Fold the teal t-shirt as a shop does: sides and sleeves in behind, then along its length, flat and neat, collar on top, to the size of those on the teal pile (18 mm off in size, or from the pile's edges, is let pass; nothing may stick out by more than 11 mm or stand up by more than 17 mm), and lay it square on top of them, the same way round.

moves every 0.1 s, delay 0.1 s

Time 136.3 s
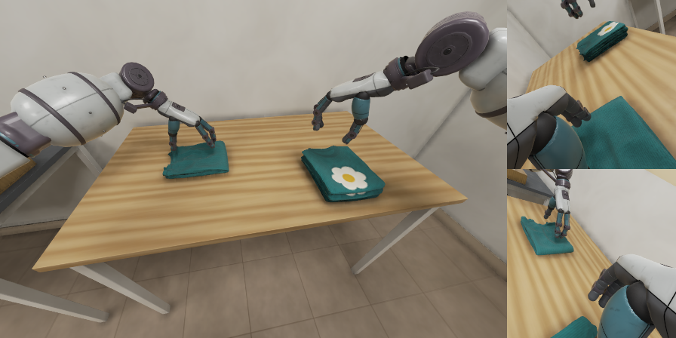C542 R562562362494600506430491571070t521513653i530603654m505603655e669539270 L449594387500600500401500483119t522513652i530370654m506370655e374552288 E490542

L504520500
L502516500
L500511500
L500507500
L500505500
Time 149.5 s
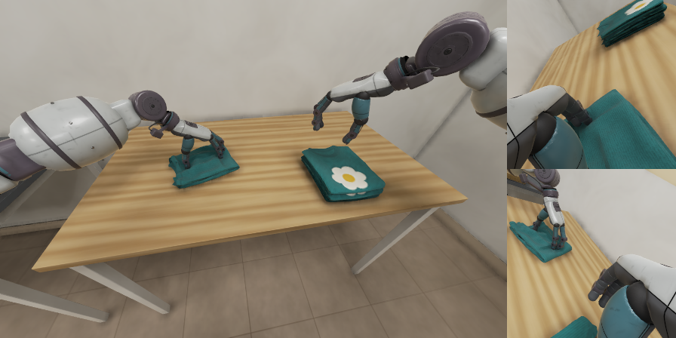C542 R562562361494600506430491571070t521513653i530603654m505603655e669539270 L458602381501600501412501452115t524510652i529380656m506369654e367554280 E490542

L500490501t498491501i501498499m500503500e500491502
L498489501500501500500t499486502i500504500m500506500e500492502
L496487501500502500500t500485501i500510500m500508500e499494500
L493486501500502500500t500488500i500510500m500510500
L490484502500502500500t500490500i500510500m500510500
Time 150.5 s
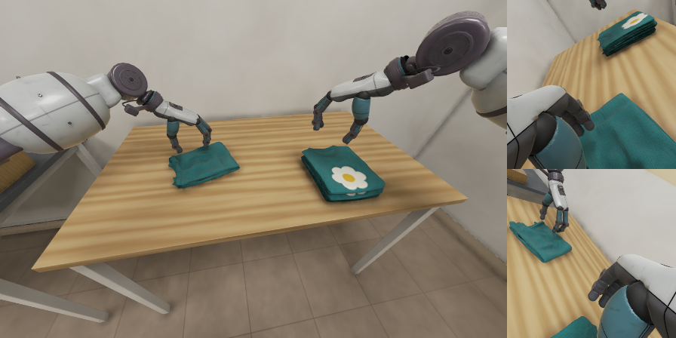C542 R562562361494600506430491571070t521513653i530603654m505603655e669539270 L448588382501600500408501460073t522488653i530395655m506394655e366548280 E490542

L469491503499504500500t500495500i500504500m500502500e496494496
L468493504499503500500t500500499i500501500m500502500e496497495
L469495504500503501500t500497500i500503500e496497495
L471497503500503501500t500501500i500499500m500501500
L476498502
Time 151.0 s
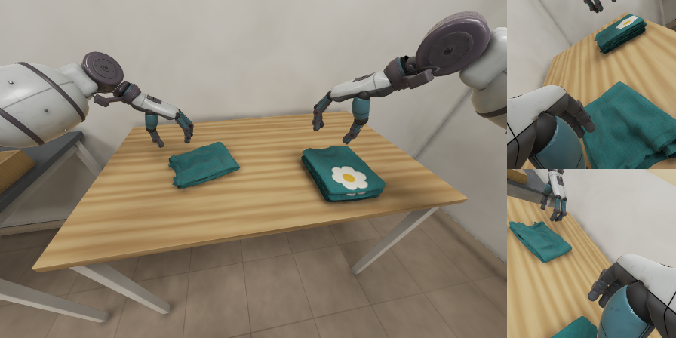C542 R562562361494600506430491571070t521513653i530603654m505603655e669539270 L430583384500600500406500466069t522486653i530398655m506396655e363545277 E490542

L486499501
hold
hold
hold
R488500499500503500500t500503500i500498500m500498500 L500502501500501500500t500498500i500502500m500502500
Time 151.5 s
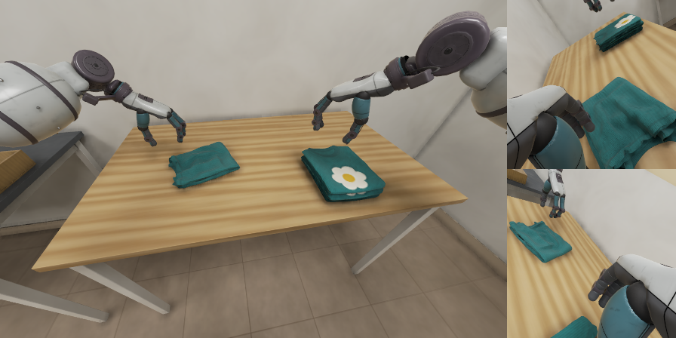C542 R562562361494600506430491571070t521513653i530603654m505603655e669539270 L426583385500600500406500466070t522487653i530397655m506396655e362545276 E490542

R475500497500506500500t500505500i500495500m500495500e492498516 L500503502499501499500t500496500i500505500m500505500
R467500497500508500500t500509500i500495500m500497500 L499505502t500499500i500501500m500501500
R464499496500508501500t500501500i500499500 L499505502499501499500t500491500i500505500m500503500
R462501495500509501500t500502500i500498500m500498500 L500506502499501498500t500499500i500501500
R461500496501510501500t500499500i500499500m500499500 L500505503499501498500t500497500i500503500
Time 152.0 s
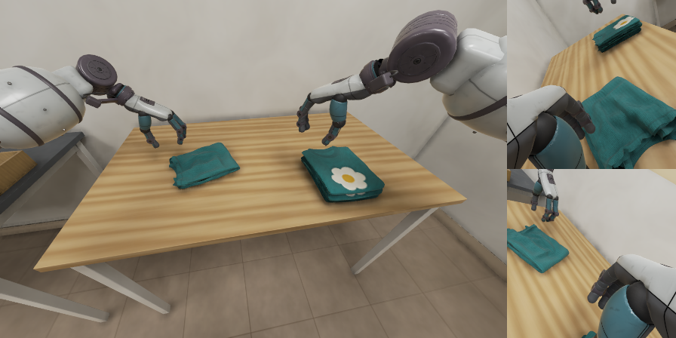C542 R545563360493600507441491580060t521518653i530598654m506599655e662540283 L426586386502600498405502468059t522480653i530402655m506400655e364547278 E490542

R459501496501511500500i500499500e475501537 L499506503499500498500t500502500i500499500
R457501496501512500500i500501500e472498539 L499506503499500498500
R455501495501512501500 L500507503499501498500i500499500
R455502495500512501500 L500505503499501498500
R455504495500513501500 L500507503498501498500
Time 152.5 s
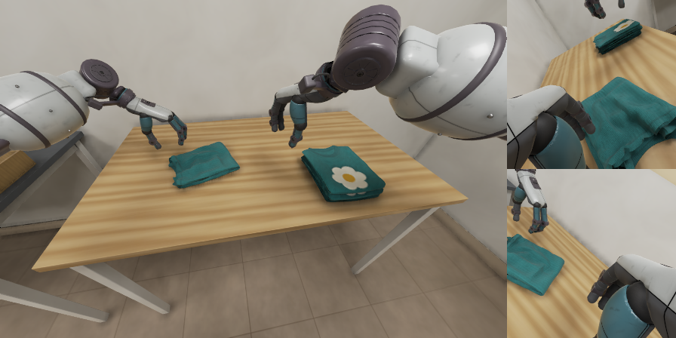C542 R525563357493599508458490590060t521518653i530598654m506599655e650540299 L426588387506600496405504469060t522482653i530402655m506401655e365549279 E490542

R454504496501513501500 L500507503
R454504496501514501500e449498540 L500507503499501498500
R455505496501514501500e447496537 L499506503499501498500
R456506496501514501500e444498534 L499506503499501498500
R457508496500514501500e441502531 L500506503499501499500
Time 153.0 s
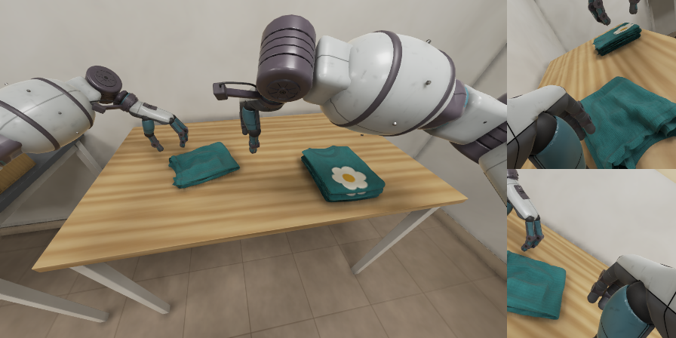C542 R498566355493599510486489598060t521518653i530598654m506599655e618540325 L426592389509599493405507471060t522482653i530402655m506401655e368552282 E490542

R459508497500515501500e443494526 L500505502499501499500
R460509497501515501500e446480521 L500504502499501499500
R462509497501515501500e449471517 L500503501499500499500
R464510497501514501500e450467513 L500504501499500499500
R466511499501514501500e453468510
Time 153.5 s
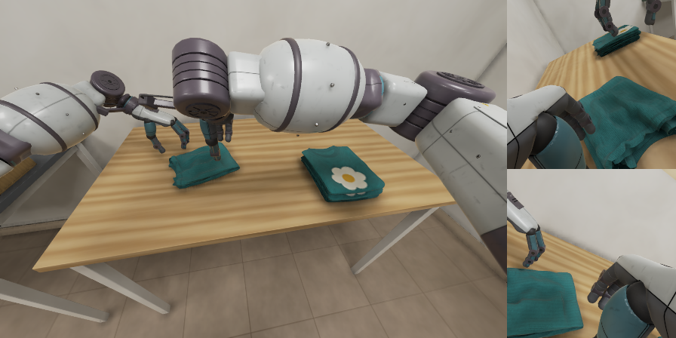C542 R477571354494599512514489598060t521518653i530598654m506599655e589530336 L426595390511599491404508472060t522482653i530402655m506401655e370553283 E490542

R468512500501514501500e452467506
R470513499500514501500e453470504
R472512499500514501500e454471501 Le499498500
R475514499500514501500e457478500
R476511501501514502500e459479497
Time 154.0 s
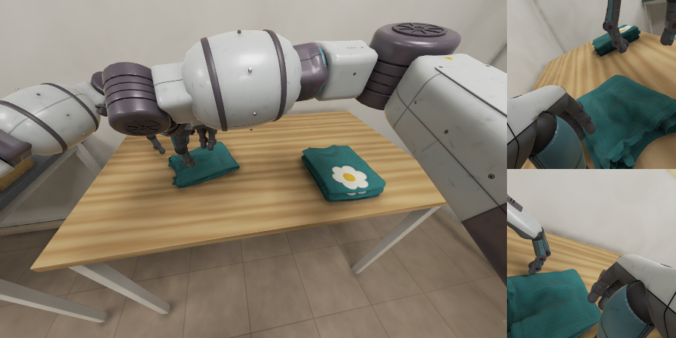C542 R462577353496599513537489592060t521518653i530598654m506599655e569517338 L426594389512599491404509472060t522482653i530402655m506401655e370553283 E490542

R479516500500513501500e460488497
R480513502501512501500e464489496
R482514501501512501500e465490495
R484515501500511501500e469489494
R486513502500511501500e471488493
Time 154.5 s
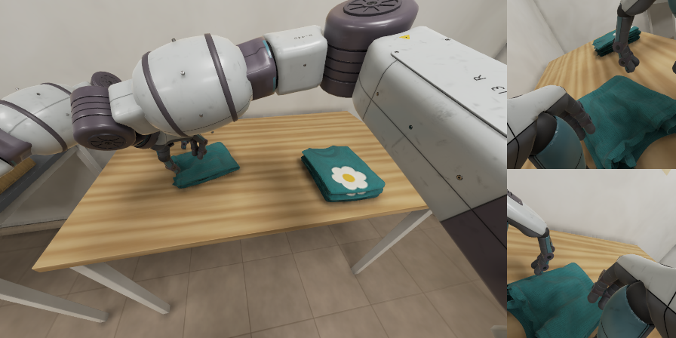C542 R450586354498599515560490579060t521518653i530598654m506599655e545508335 L426594390512599491404509472060t522482653i530402655m506401655e370552283 E490542

R488513502500510501500e477499496
R490512502500509501500e481506498
R492513501500509501500
R492512501500508501500e484507498
R493510501501506501500e486501497
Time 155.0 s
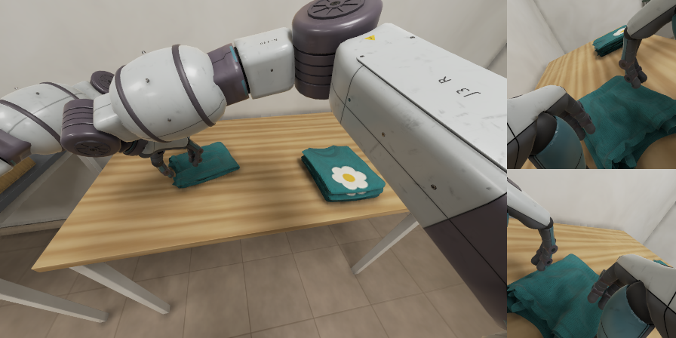C542 R445593355499599514574491567060t521518653i530598654m506599655e534510333 L426594389512599491404509472060t522482653i530402655m506401655e370552283 E490542

R497505501501504500500
hold
hold
hold
R499504500500499500500t500498500i500502500m500501500 L502504498t500502500i500498500m500499500
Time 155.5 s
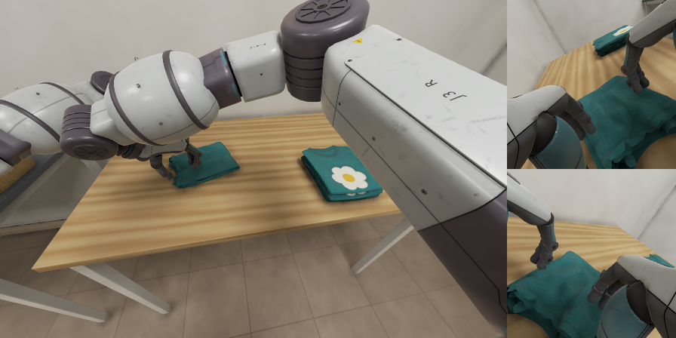C542 R444595356499599515576491564060t521518653i530598654m506599655e531510333 L426595390512599491404509472060t522482653i530402655m506401655e370552283 E490542

R498508500t500497500i500503500m500503500 L503507495500499500500t500503500i500497500m500498500
R498510500499499501500t500497500 L503508494
R499510501499498501500 L503508495500499500500i500499500
R500510500 L503509497
R500510500 L501509499
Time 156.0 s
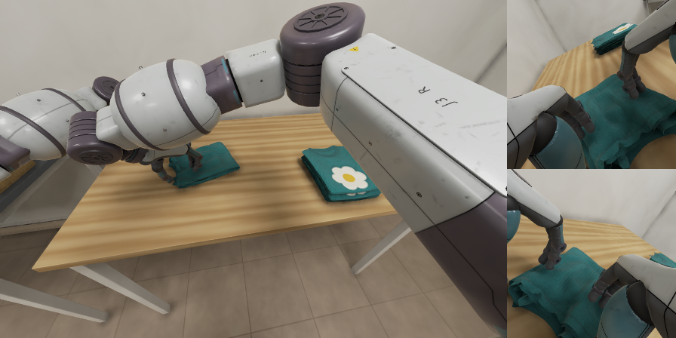C542 R444599356498599514574492566065t521515653i530601654m505601655e532513334 L428598387512599491405508470065t521485653i530399655m506399655e368554281 E490542

R500510500 L500509500
R500509500 L500509500
R500509500e498503500 L500509500
R500509500e498503500 L500509500
R500507500e499502500 L500507500
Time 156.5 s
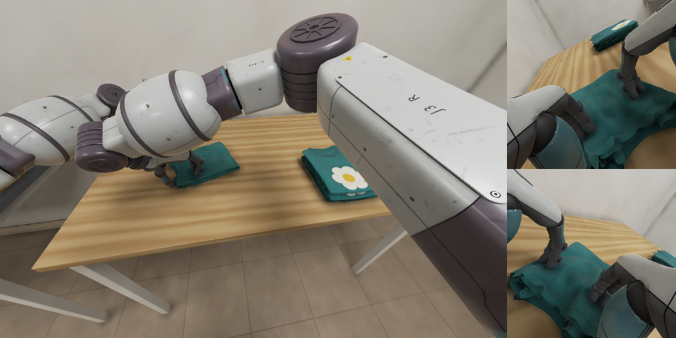C542 R444604356498599514574492566065t521515653i530601654m505601655e531516334 L428603387512599491405509470065t521485653i530399655m506399655e368557281 E490542

R500505500 L500505500
R500503500 L500504501m500499500
R500504500 L500506500
R500502501
Rm500499500 Lm499499500
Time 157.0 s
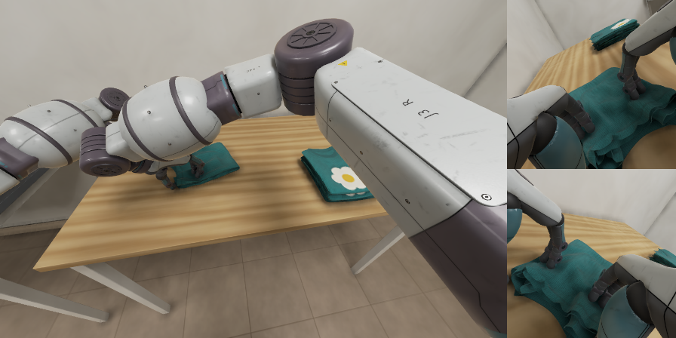C542 R444607356498599515574492566066t521515653i530601654m506602654e530517334 L428605388512599492405509470065t522485653i530399655m506399654e368558281 E490542

R500502501
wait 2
R501502502t500502500i500498500m500498500 L501504501t500498500i500502500m500501501
Rt500505500i500497500 L502503501t500496500i500503500
R502502502500500500500t501516498i500490499m500495499 L502503501t501485499i500509499m500504500
R502502502t502526496i500484498m500491499 L502503501t502474496i500516498m500508499
R502501503t502531493i500479496m500488498 L502503501t502467492i500522496m500512498
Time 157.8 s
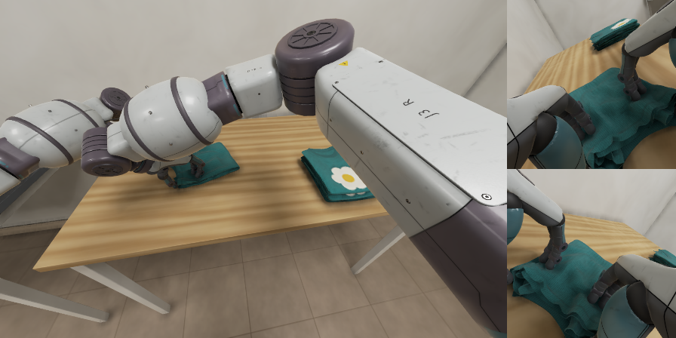C542 R444607356499599515574491566043t522530652i530591654m506597653e531517334 L429605388512599492405509470044t522471652i530408654m506404653e369558281 E490542

R501501502500500499500t501521495i500484497m500489498 L501503501500500500500t501478494i500517497m500511498
R501501502t500507499i500492499m500491499 L501502501t500492499i500509499m500508500
R501501502t499497502i500499501m500496501 Lt499503503i500502501
R501500502501500500500t499491504i500504502m500499502 L501502500500500499500t499509503i500497501m500501501
R501501502t499486504i500507502m500501502 L502502500t499513504i500493502m500499502
